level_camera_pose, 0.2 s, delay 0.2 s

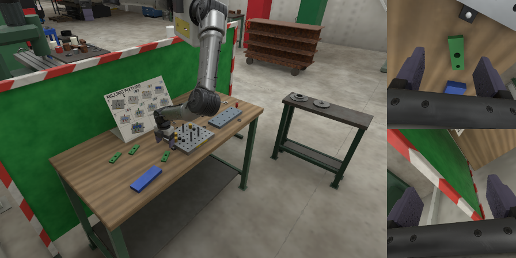R -508 187 1238, 0 100 0, 38 0 -93, 94. L -159 780 1007, -1 100 -1, 87 0 -49, 72. Base. Camera 1739, 0 57 82, 100 1 0
R373547560500600500538500407094 L460695502499600499587500451072 B500500500

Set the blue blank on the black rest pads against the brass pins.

L451697479500600500586500448072
